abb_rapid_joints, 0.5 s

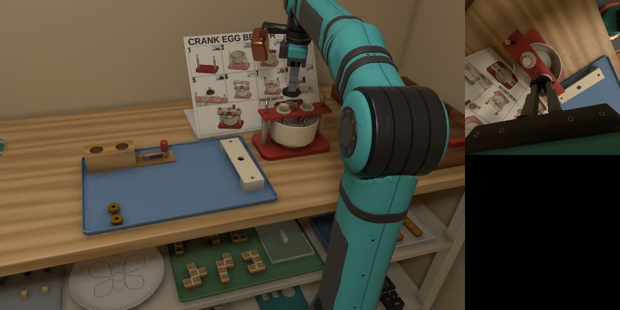R joints 8 -3 94 0 89 -78, 620 -83 198, 0 1 -100, -94 34 0, 16. Camera -332 316 662, 80 -20 -57, -22 -97 3
MoveAbsJ [8.5,-3.0,93.8,0.3,89.2,-78.3], vmax, fine, tool0;
g_MoveTo 15.9;

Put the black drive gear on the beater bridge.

MoveAbsJ [10.3,-2.4,95.3,-0.2,87.0,-80.2], vmax, fine, tool0;
g_MoveTo 0.0;
